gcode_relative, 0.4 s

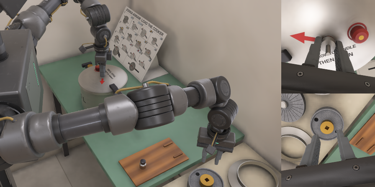R 679 -220 198, 0 0 -100, -91 41 0, 32. L 381 368 185, 0 0 -100, 23 97 0, 25. Base. Camera 291 -803 988, 18 76 -62, 98 -20 3

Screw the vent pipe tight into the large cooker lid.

T2 G91 G1 X-0.4 Y-0.9 Z0.0 A0.0 B0.0 C-27.1 S19.1
